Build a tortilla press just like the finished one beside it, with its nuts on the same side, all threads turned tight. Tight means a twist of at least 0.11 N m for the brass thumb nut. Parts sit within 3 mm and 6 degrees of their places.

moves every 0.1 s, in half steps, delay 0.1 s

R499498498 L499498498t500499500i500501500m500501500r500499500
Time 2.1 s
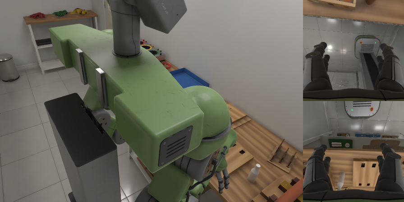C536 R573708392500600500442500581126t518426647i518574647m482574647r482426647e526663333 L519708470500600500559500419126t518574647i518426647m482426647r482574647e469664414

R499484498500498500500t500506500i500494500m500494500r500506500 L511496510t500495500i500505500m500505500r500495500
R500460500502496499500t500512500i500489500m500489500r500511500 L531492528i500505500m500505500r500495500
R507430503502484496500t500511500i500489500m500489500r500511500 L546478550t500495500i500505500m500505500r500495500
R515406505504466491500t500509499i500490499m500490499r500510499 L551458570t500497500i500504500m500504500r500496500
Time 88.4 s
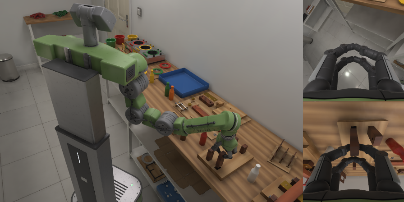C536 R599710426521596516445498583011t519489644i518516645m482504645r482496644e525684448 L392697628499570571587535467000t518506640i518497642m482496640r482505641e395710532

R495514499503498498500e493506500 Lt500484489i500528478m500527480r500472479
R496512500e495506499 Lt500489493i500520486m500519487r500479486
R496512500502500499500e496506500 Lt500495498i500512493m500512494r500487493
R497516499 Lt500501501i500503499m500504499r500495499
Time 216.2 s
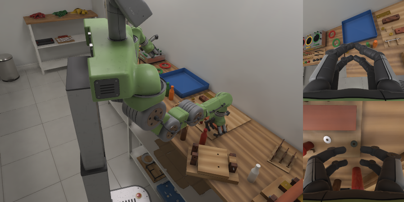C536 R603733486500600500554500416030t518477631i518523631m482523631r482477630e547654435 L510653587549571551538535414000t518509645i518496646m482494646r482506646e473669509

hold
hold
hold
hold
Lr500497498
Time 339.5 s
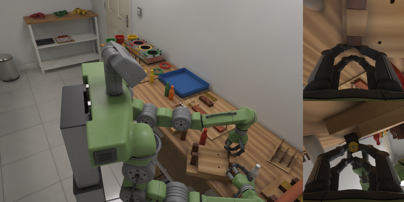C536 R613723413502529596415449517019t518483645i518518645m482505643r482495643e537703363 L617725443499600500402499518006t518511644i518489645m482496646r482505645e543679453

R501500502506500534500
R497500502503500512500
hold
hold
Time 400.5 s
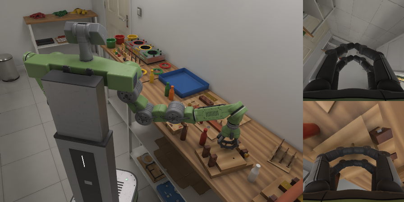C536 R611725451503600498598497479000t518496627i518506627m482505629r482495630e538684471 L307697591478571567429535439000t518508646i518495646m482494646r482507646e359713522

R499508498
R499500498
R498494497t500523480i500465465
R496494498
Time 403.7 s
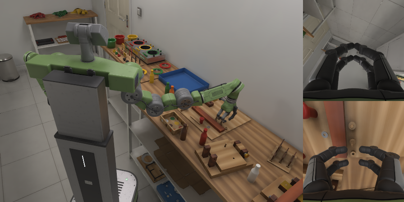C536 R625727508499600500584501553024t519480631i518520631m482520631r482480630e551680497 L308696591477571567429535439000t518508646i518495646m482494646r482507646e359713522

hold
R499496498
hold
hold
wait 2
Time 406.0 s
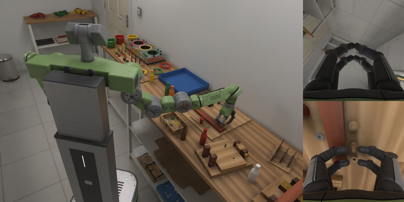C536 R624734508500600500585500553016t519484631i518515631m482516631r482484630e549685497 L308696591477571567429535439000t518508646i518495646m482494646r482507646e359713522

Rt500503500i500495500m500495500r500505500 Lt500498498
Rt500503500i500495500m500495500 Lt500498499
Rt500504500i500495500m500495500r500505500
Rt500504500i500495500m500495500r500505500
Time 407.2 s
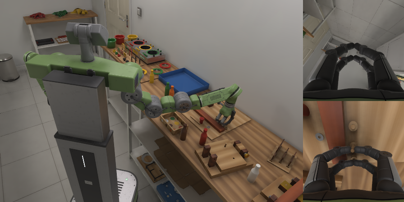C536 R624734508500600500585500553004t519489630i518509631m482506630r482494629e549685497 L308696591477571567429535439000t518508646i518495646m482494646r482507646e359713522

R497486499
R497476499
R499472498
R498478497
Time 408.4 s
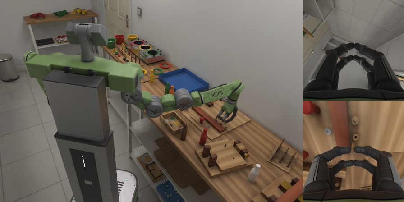C536 R624722500500600500589500546003t519489630i518509631m482506630r482494629e549677493 L308696591477571567429535439000t518508646i518495646m482494646r482507646e359713522

R485462365500538500500
R484474360500540500500e491486433
R483484359500540500500e493492434
R484488360500540500500e495490433
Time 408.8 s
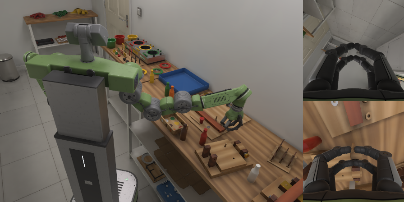C536 R620716467500600501599500515003t519489630i518509631m482506630r482494629e547674479 L308696591477571567429535439000t518508646i518495646m482494646r482507646e359713522

R484494360498540501500e498490431
R484502360498540501500
R485508374499536498500
R487514392499532498500
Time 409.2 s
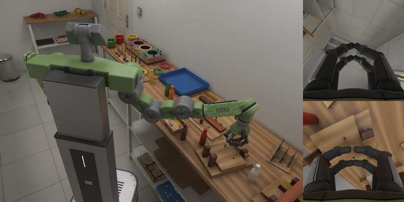C536 R618717438500600501599500487003t519489630i518509631m482506630r482494629e547672464 L308696591477571567429535439000t518508646i518495646m482494646r482507646e359713522

R490522425497522499500
R493522457497512499500
R498516485
hold
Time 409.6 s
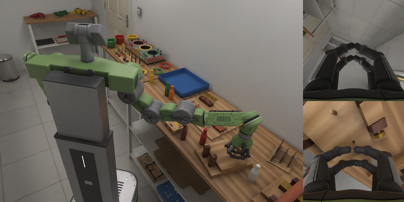C536 R617721430500600500598500478003t519489630i518509631m482506630r482494629e547673458 L308696591477571567429535439000t518508646i518495646m482494646r482507646e359713522

R498498501500500500500 Lt500497499
hold
hold
hold
hold
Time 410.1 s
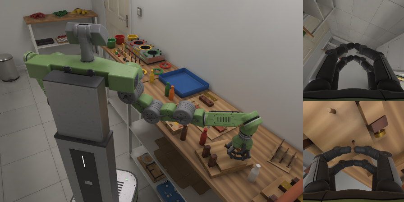C536 R617721430500600500598500478003t519489630i518509631m482506630r482494629e547673458 L308696591477571567429535439000t518508646i518495646m482494646r482507646e359713522

hold
R499500503
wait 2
R498498501
hold
Lt500498499
R497502499
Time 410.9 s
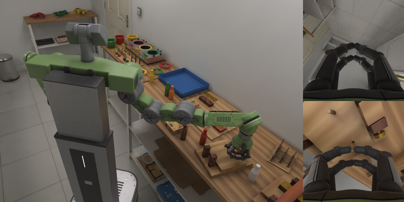C536 R617721430500600500598500478003t519489630i518509631m482506630r482494629e547673459 L308696591477571567429535439000t518508646i518495646m482494646r482507646e359713522

R496506498496500500500
R496508498
hold
hold
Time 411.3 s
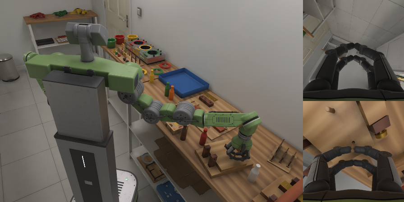C536 R617723430500600498598500478003t519489630i518509631m482506630r482494629e547675459 L308696591477571567429535439000t518508646i518495646m482494646r482507646e359713522

R499498498
hold
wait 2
R497502499498500501500
R496506498
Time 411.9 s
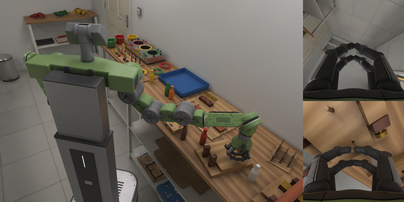C536 R617723430499600497598500478003t519489630i518509631m482506630r482494629e547675459 L308696591477571567429535439000t518508646i518495646m482494646r482507646e359713522

R499508498
R499506498
hold
hold
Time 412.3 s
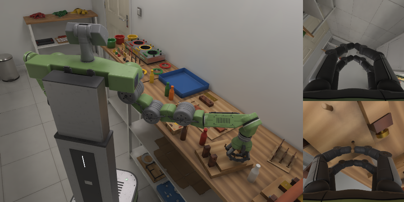C536 R617724429499600497598500478003t519489630i518509630m482506630r482494629e547675459 L308696591477571567429535439000t518508646i518495646m482494646r482507646e359713522

hold
R498502501t499507497i500488493m500491494r500509495
R498504501t499511494i500482488m500484490r500515490
R498506501t500513492i500480486m500483487r500517488
R498510501i500479486m500483488r500517488
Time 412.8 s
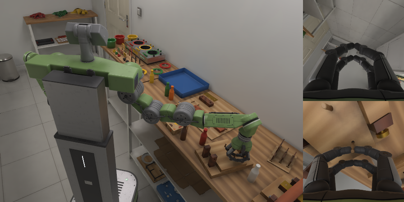C536 R617725429499600497598500478003t518490630i518508630m482505629r482494629e547676459 L308696591477571567429535439000t518508646i518495646m482494646r482507646e359713522

R497514499
R497514499
R497510499
R498506501
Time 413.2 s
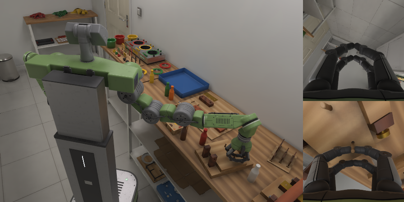C536 R617725429500600497598500478003t519490630i518508630m482505629r482494629e547676459 L308696591477571567429535439000t518508646i518495646m482494646r482507646e359713522

hold
hold
hold
Rt500510495i500484491m500487492r500513492
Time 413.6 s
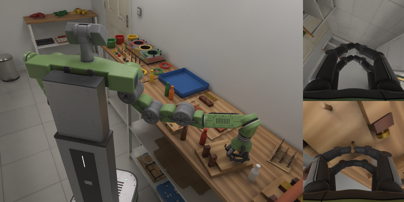C536 R617725429500600498598500478003t519490630i518508630m482505629r482494629e547676459 L308696591477571567429535439000t518508646i518495646m482494646r482507646e359713522

Rt500503498i500494497m500495497r500505497
Rt500499500i500500501m500501500r500500501
Rt500498500i500501500r500499500
Rt500498500i500502500m500501500r500498500
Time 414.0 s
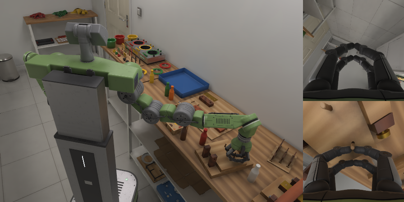C536 R617726430499600498598500478003t519489630i518508630m482507630r482493630e547677459 L308696591477571567429535439000t518508646i518495646m482494646r482507646e359713522

Rt500494500i500507500m500508500r500493500
Ri500508500m500509500r500492500
Rt500497501m500508501r500493501
hold
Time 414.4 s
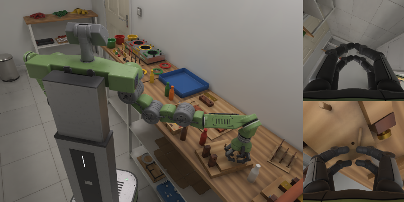C536 R617726430499600497598500478016t519483630i518515630m482514630r482486630e547677459 L308696591477571567429535439000t518508646i518495646m482494646r482507646e359713522

Rr500498501 Lr500496498
R497496499m500501500
R498482501
R498470504r500499500
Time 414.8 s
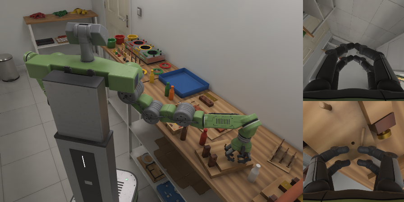C536 R617724430499600497598500478017t519484631i518517630m482516630r482484631e547676459 L308696591477571567429535439000t518508646i518495646m482494646r482506646e359713522

R499464505
R500468504e505480501
R499480503e504490500
Re503498501
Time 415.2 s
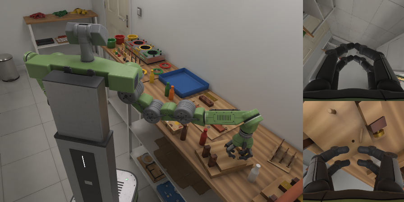C536 R617719430499600497598500478017t519484631i518517630m482516630r482484630e547672459 L308696591477571567429535439000t518508646i518495646m482494646r482506646e359713522

hold
hold
Lr500497499
Lt500497499
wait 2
R498504501
R498510501t499503500i500498500m500497500r500503500
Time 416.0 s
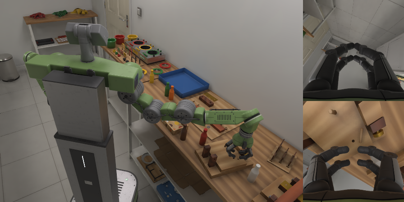C536 R617719430499600497598500478017t519484631i518517630m482516630r482483630e547672459 L308696591477571567429535439000t518508646i518495646m482494646r482507646e359713522

R498508501t499505500i500495500m500495500r500505500
R498502501
Rt500504500i500495500m500495500r500505500 Lt500498499
Rt500503500i500495500m500495500r500505500
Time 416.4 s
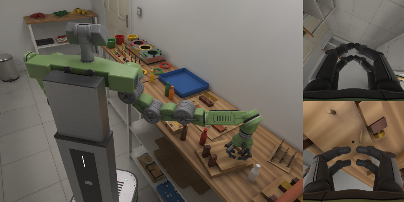C536 R617721431499600497598500478008t518488631i518513630m482512630r482488631e547673460 L308696591477571567429535439000t518508646i518495646m482494646r482507646e359713522

Rt500503500i500495500m500495500r500505500
Rt500504500i500495500m500495500r500505500
Rt500504500i500495500m500496500r500505500
R497500499t500504500m500497500
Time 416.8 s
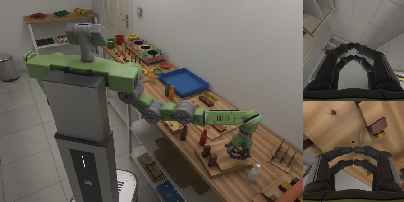C536 R617721431499600497598500478000t518493631i518507631m482507631r482493631e547673460 L308696591477571567429535439000t518508646i518495646m482494646r482507646e359713522

R498510501t500506495i500490494m500489493r500511493
R498520501t500504497i500494496m500493496r500507496
R498524501t500502499i500496498m500495498r500504498
R497524499t500501499m500496498
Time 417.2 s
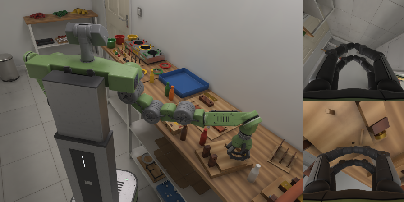C536 R617724431499600497598501478000t518494630i518505630m482506631r482494631e547676460 L308696591477571567429535439000t518508646i518495646m482494646r482507646e359713522

R498522501
R498522501i500497498r500503497
R498512501m500496497
hold
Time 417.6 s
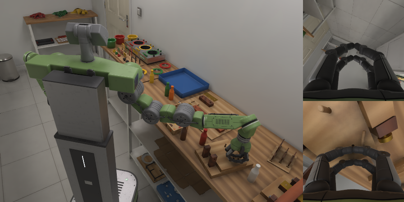C536 R617729431499600497598501478000t518493631i518506631m482506631r482494631e547679460 L308696591477571567429535439000t518508646i518495646m482494646r482507646e359713522

Rm500497498
hold
Rr500503498
Rt500501499i500498498
R497496499
R497486499m500498498
R497476499i500498499
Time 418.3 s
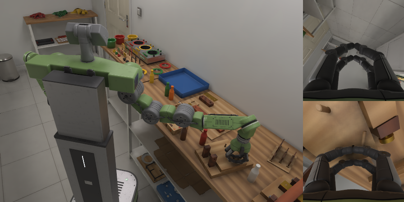C536 R617728431499600497598500478000t518493630i518506630m482506630r482493630e547678460 L308696591477571567429535439000t518508646i518495646m482494646r482507646e359713522

R497472499
R497476499
R499486498r500502499
R500494500
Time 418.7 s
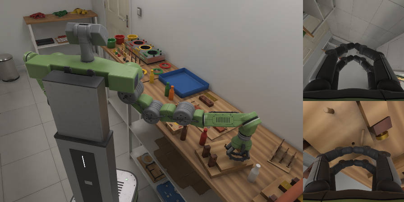C536 R617724431499600497598500478000t518493630i518506630m482506630r482494630e547675460 L308696591477571567429535439000t518508646i518495646m482494646r482507646e359713522

R498498501
hold
hold
R498476504500494500500t500500499i500499499m500499499r500501499
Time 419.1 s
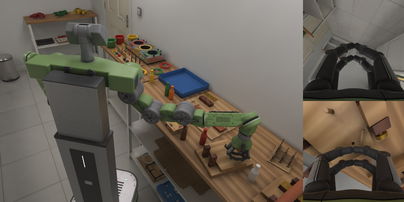C536 R617723431499600497598500478000t518493630i518506630m482506630r482494630e547675460 L308696591477571567429535439000t518508646i518495646m482494646r482507646e359713522

R500456512501484502500t500495500i500505500m500506500r500494500
R500452528501464502500t500489500i500512500m500513500r500487500e505478513
R501462544501444502500t500488501i500514501m500514501r500486501e503494521
R502474550501434502500i500510501e503500524
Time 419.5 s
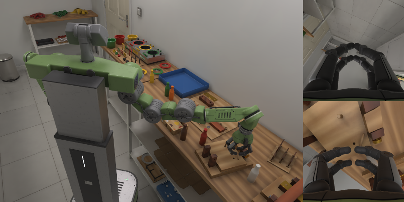C536 R617715436499600497600501503016t518483631i518515630m482516630r482483630e548671462 L308696591477571567429535439000t518508646i518495646m482494646r482507646e359713522

R505478551501432502500t500497500r500496500e503500524
R503484552501434502500m500501500e504504523 Le500498500
R502488550503434501500e504506523 Le502496499
R501488548503434501500m500499500r500501500
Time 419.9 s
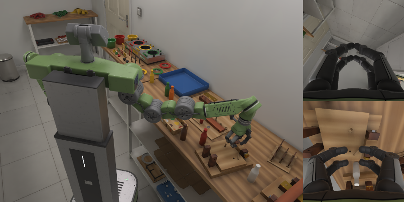C536 R619711448499600498583502556024t518480631i518520631m482521631r482480630e548672468 L308696591477571567429535439000t518508646i518495646m482494646r482507646e359713522

R502490550501434502500
R504492549501434502500t500501500e503492524
R504492549501434502500i500499500m500499500r500501500
R502492550501434502500
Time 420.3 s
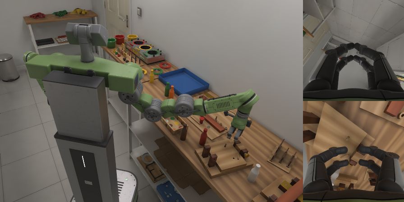C536 R620710459499600498546502589023t518481630i518519631m482520631r482481630e548672473 L308696591477571567429535439000t518508646i518495646m482494646r482507646e359713522

R502494550501434502500
R504494549503434501500
R504496549503434501500e502496522
R502496550501434502500e503494524
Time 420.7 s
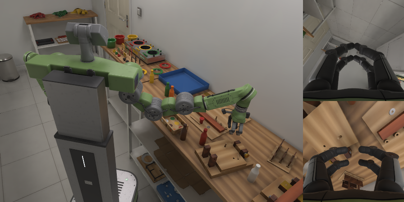C536 R621709469499600499504501600022t518481630i518519631m482519631r482481630e549672478 L308696591477571567429535439000t518508646i518495646m482494646r482507646e359713522

R501496548500434500500e501496525
R502498550502432499500e502500522
R502498550503434501500e503498521
R502500550501434502500e504500523
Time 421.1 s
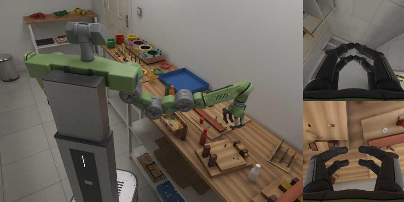C536 R622709480499600499456500590022t518481630i518519631m482519631r482481630e549671483 L308696591477571567429535439000t518508646i518495646m482494646r482507646e359713522

R504500549502434499500e504500523
R503502547502434499500e503504521
R501502548502432499500e504502523
R501504548502432499500e503500524
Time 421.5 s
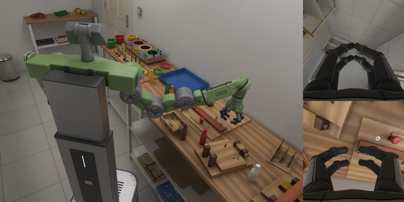C536 R623710490499600500418500558022t518481630i518519631m482519631r482481630e550672489 L308696591477571567429535439000t518508646i518495646m482494646r482507646e359713522

R502506550502434499500e504502523
R503510547500436500500e503504524
R502514546500438500500e504508523
R500518535502452499500e501512518
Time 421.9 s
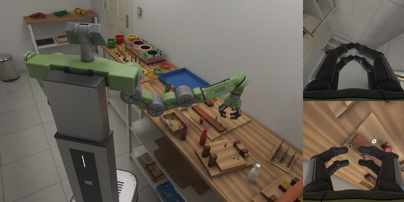C536 R624713502499600500400499509022t518481630i518519631m482519631r482481630e551672494 L308696591477571567429535439000t518508646i518495646m482494646r482507646e359713522

R499518522502468499500e497510511
R498510508502484499500
hold
R496498498500500500500
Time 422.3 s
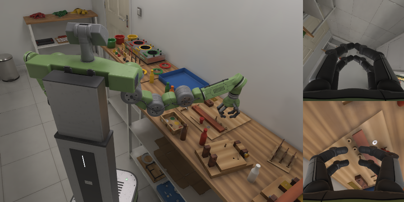C536 R624715504499600500400499498022t518481630i518519631m482519631r482481630e551674495 L308696591477571567429535439000t518508646i518495646m482494646r482507646e359713522

R497498499
hold
R499498498
hold
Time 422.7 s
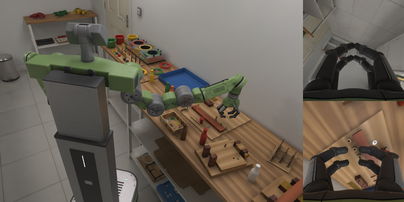C536 R624715504499600500400499498022t518481630i518519631m482519631r482481630e551674495 L308696591477571567429535439000t518508646i518495646m482494646r482507646e359713522

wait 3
R496496498
R495496496
hold
hold
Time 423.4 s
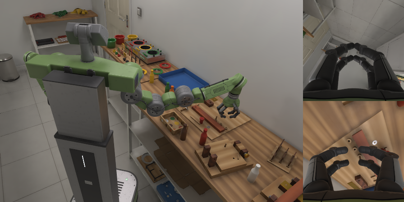C536 R624715504499600500400499498022t518481630i518519631m482519631r482481630e550674495 L308696591477571567429535439000t518508646i518495646m482494646r482507646e359713522

hold
B498499496
B493498483
B487496465
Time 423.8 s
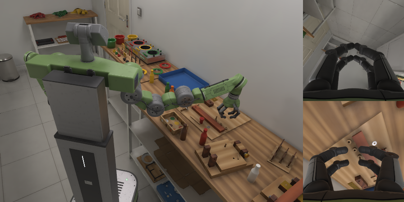C536 R624715496499600500400499502022t518481630i518519631m482519631r482481630e551674492 L312697594480571567427535441000t518508646i518495646m482494646r482507646e360713522

B481495449
B476494439
B475494437
B477494441
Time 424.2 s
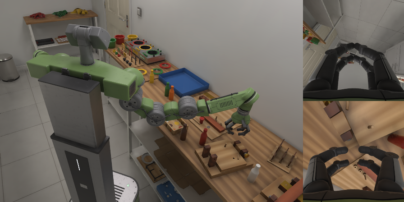C536 R625715455499600500401499517022t518481630i518519631m482519631r482481630e552674460 L332696600490571570419535453000t518508646i518495646m482494646r482507646e369713522

B482495452
B488497468
B495499486
hold
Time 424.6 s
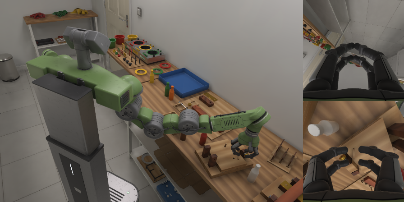C536 R622715428499600501404499527022t518481630i518519631m482519631r482481630e550674442 L345696603497571571415535462000t518508646i518495646m482494646r482507646e374713522

hold
hold
hold
hold
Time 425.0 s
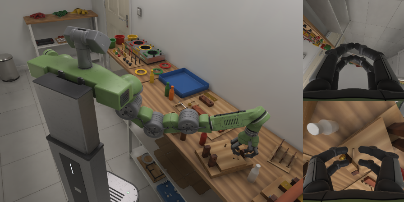C536 R622715430499600500404499527022t518481630i518519631m482519631r482481630e550674442 L345696604497571570415535461000t518508646i518495646m482494646r482507646e374713522

hold
R497498499
hold
hold
